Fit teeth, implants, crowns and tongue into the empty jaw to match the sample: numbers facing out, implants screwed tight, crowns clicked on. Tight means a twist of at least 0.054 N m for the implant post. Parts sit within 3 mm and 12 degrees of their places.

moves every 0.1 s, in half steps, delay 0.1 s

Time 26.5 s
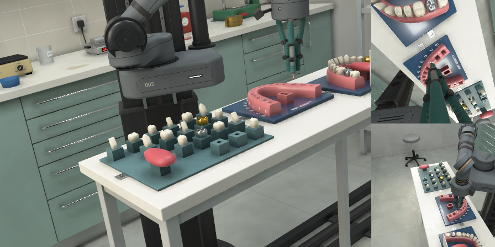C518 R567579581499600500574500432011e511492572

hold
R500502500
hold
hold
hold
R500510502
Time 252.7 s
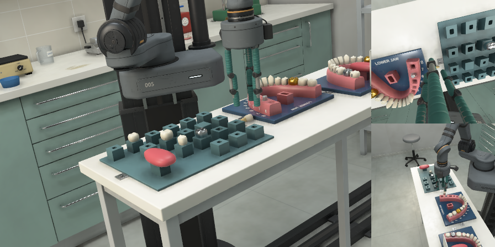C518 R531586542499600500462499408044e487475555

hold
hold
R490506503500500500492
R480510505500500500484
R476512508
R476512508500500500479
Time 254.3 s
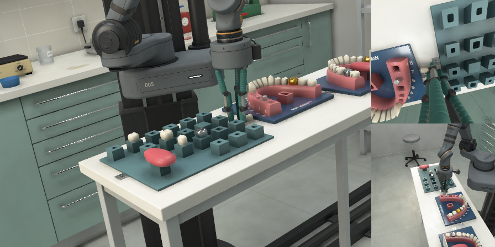C518 R524597545500600500462500408020e488477555

hold
R500504500500500500492
hold
hold
hold
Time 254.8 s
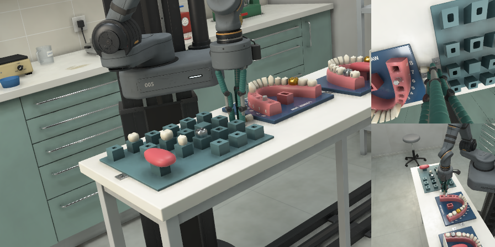C518 R524598545500600499462500408013e488477555

R500502500500500500496
hold
hold
hold
hold
hold
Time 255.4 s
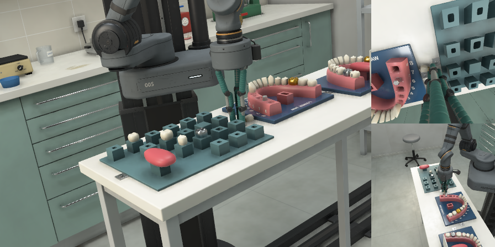C518 R524598545500600499462500408012e488478555

R500494500
R502484498
R507482491500510500500
R513490485500528500500
R519498483500542500500
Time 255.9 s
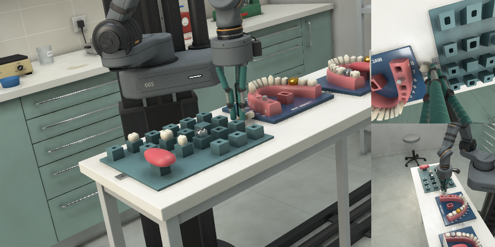C518 R525595543500600500456500410012e487477555

R519500483500548500500
R517500481500550500500
R517500481500550500500
R517500481498548500500
R517500483498548500500
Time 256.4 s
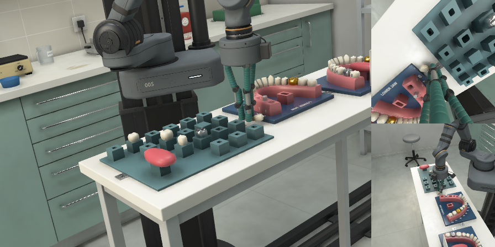C518 R530595538500600500421500439012e490479552

R517500481498550498500
R517500481500550498500
R517500481500548500500
R519500481498550500500
R519500483498550500500
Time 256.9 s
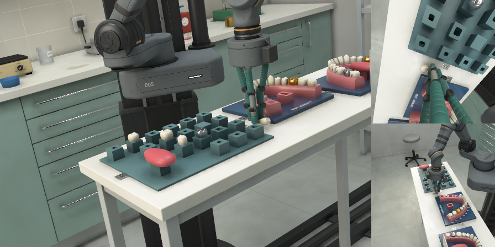C518 R534595533500600500402500482012e494481549

R519500483500548498500
R519500485500548498500
R519500487498550500500e510514493
R523500488498550500500e512516493
R523500490500550500500e514514493
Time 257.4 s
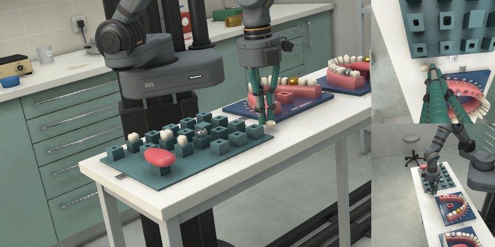C518 R539595529500600500404500529012e497483546

R524500492500548498500
R526500494498548498500
R526500498498548500500
R524500500500550500500
R524502500500548500500
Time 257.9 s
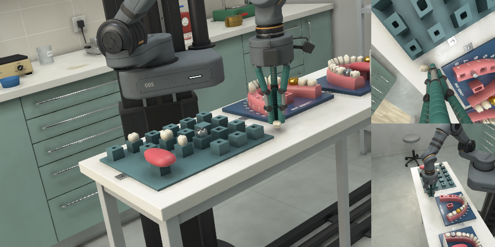C518 R546595528500600500428500569012e501486545

R524506500500544500500
R518510501498532500500
R508514499498514498500
R502514500
hold
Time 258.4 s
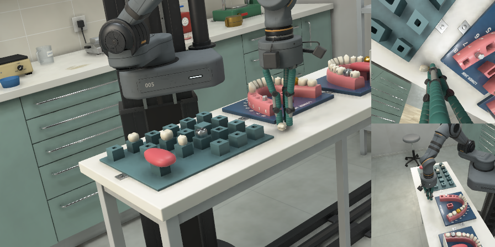C518 R551597528500600499450501587012e505489545

R500502500500500500500
hold
hold
R500502500502500500510
hold
R500500500500500500500
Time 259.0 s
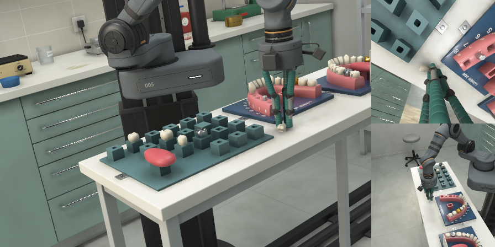C518 R550598528500600500450500587017e506489544

hold
hold
hold
R500478498
R500456500
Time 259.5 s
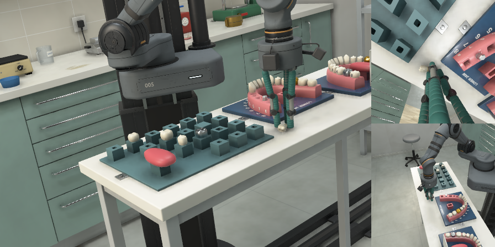C518 R550597528500600500450500587022e506489545

R500442500
R500444500502500500504
R497458492508500497500
R493476484516498495509
R488490475523496490500
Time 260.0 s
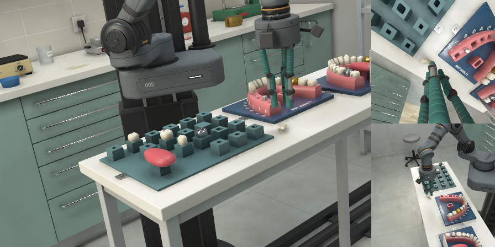C518 R550584527502600504450498587027e501483545

R486498467529494484509
R483500463533494482500
R484502465533494482508
R488510469527496484500
R490518477521498487500
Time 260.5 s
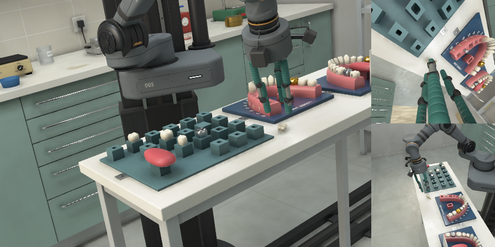C518 R546584517516593533444481580044e495489528

R493520488512498493500
R498518496
R500512502
R500506502
hold
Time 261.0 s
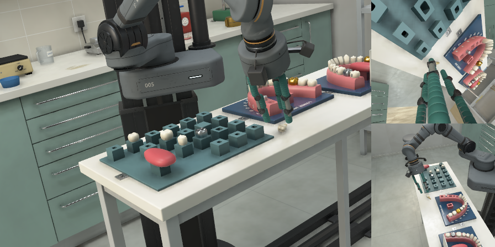C518 R545588515518591538442479579044e495493524

R500502500
hold
hold
hold
R502500506514496495497
R507500510525492490494
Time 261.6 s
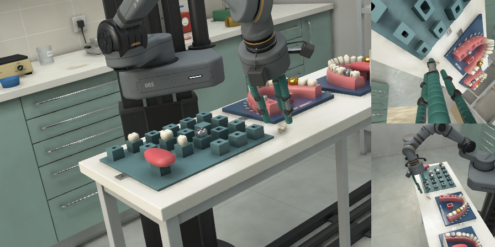C518 R545588515518591538442479579044e495493524

R506506506531490486500
R504510506529490486497
R503516510519494491500
R505522514508498495500
R507524514
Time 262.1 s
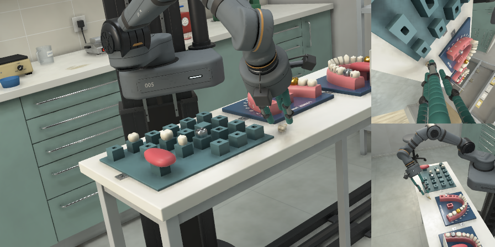C518 R546591518523577560433468567034e498504513

R505522514
R505520514
R503516514
R503508508
hold
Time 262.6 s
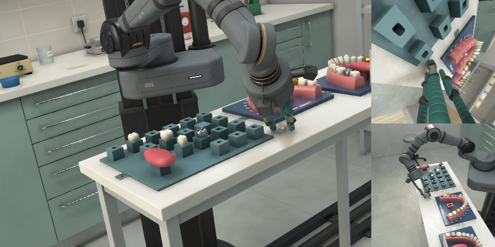C518 R548596522524577559433468568034e499505514

hold
R500502500502500500487
hold
hold
hold
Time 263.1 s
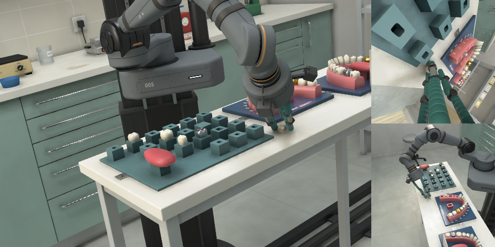C518 R548596522524576560433468567023e499506514

hold
hold
R500500500500500500496
hold
hold
hold
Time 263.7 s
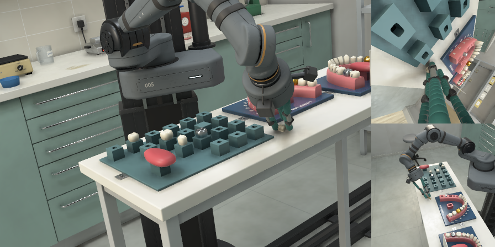C518 R548596522524576560433468567022e499506514

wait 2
R500498500
R500494500
R500478500
R500456500
R500444500e487476513
R500444502
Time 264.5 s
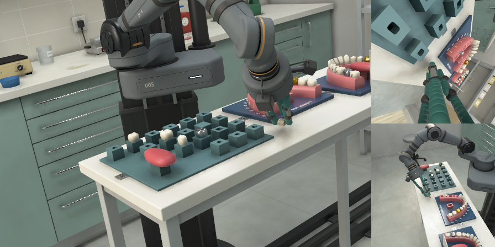C518 R548589522524577560433468568022e497501516

R500460502
R502482500
hold
hold
hold
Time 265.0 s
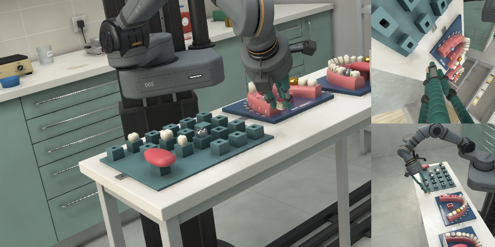C518 R548583522524576560433468567022e496499517

R498496498489504511500
R496494496479506521500
R494490498476508526500
R492492497476508526500
R489494493476508526500
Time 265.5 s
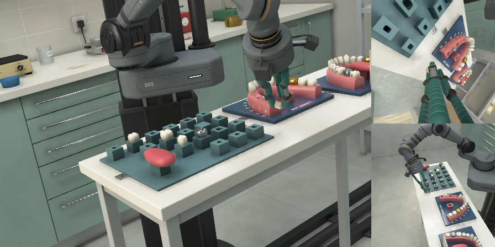C518 R547581521516585550441468574022e497494523

R487496493476508524500
R488496497476508524500
R486496495474510524500
R486498495474510524500
R485500493473508522500
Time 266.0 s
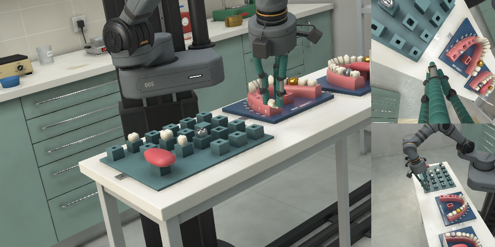C518 R544580520499596527455475586022e500487532

R485500493473510522500
R487498493473510520500
R485498493471510520500
R486500495471510520500
R486500495471510520500
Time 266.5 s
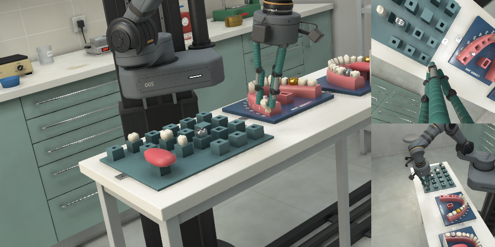C518 R539580518480598501468493594022e506484541

R485500493471508520500
R487498493471508518500
R486498495469510516500
R486498495469510516500
R488500495471508516500
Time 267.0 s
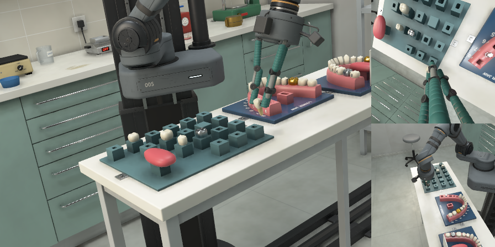C518 R535579516463590477477515596022e513486548

R488502495475506514500
R488506495481504509500
R490510497490502505500
R496514500
R498512500
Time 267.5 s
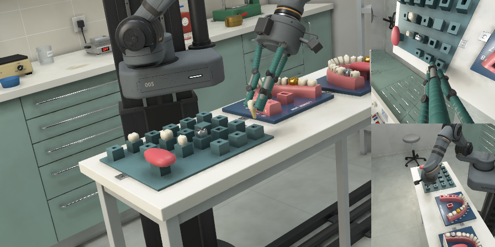C518 R532581515454581464479529593022e518489551

R500508500500500500500
hold
hold
hold
R502512504
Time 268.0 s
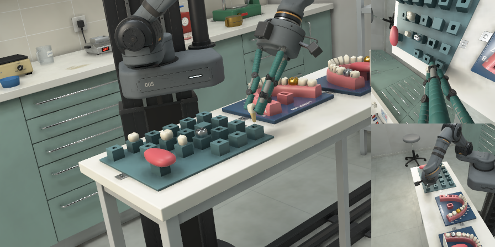C518 R532583515454581464479529593022e519489551

R502522506
R502524504
R500522502
R500520502
R500518500
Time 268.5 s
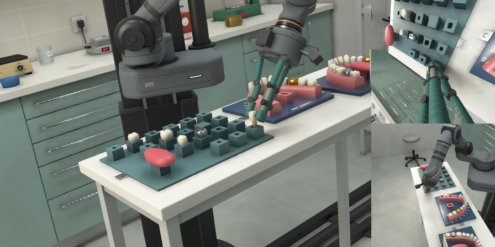C518 R533588516454581464479529593022e521492551

R500518500
R500516500
R498512500
hold
hold
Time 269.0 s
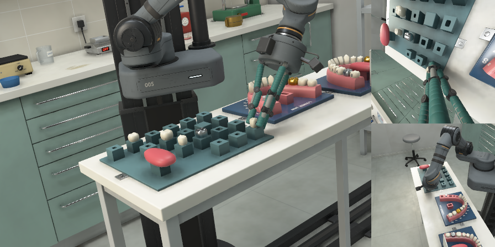C518 R533592516454581464479529593022e522494551

R500500500500500500510
R500500500500500500508
hold
hold
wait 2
R506488504
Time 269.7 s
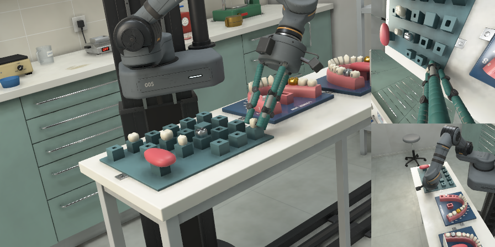C518 R533592516454581464479529593030e522494551

R513474509
R515464511
R513464511
R509466507
R504474504
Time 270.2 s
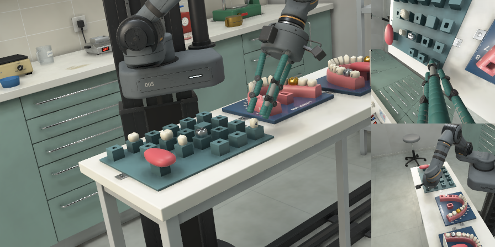C518 R536585518455582464479529593030e521491552

R502486502
hold
hold
hold
hold
hold
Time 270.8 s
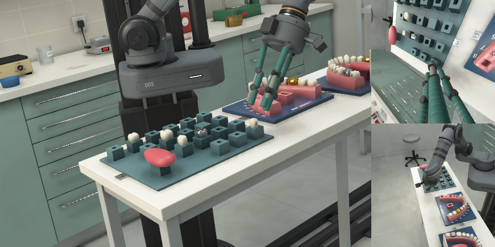C518 R536581519454581464479529593030e521489553

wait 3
R498492498507502489500
R496486496516504477500
R489488493520504473500
R487492491520504473500
R487496491520504473500
